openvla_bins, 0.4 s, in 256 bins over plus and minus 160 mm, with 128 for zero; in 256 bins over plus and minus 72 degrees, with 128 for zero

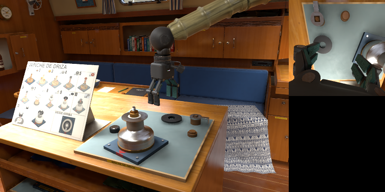R 75 12 916, 5 95 31, -69 26 -68, 101. Base. Camera 435, -5 -95 -32

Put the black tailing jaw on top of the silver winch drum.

156 156 176 128 124 127 229 128 128 128
